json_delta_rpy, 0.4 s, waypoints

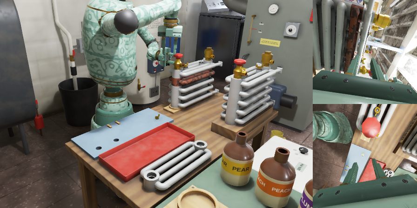R 368 -283 347, -1 0 -100, 100 -7 -1, 42. L 401 5 233, 76 -65 1, 0 2 100, 34. Base. Camera 422 -1513 631, -8 90 -42, 99 10 2

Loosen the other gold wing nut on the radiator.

{"right": {"position": {"x": 41.7, "y": 73.3, "z": 53.9}, "rotation": {"roll": -0.1, "pitch": -0.2, "yaw": 1.6}}, "left": {"position": {"x": -0.2, "y": 0.1, "z": -0.6}, "rotation": {"roll": 0.0, "pitch": 0.1, "yaw": -0.1}}, "base": {"forward": 0.3, "left": -0.3, "turn_left": 0.0}}
